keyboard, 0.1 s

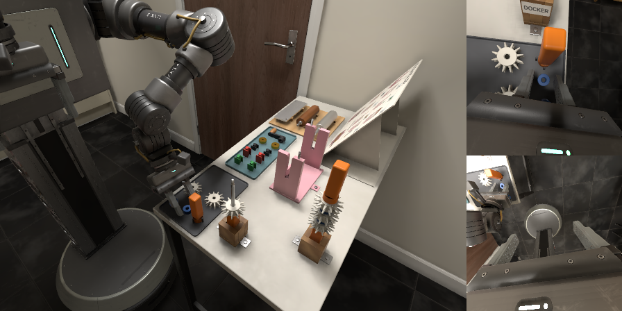R -338 227 363, 0 100 0, -56 0 -83, 110. L -131 536 440, 38 84 -40, -72 0 -69, 40. Base. Camera 562, -1 63 77, 100 1 0

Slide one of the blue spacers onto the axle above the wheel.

L> x22
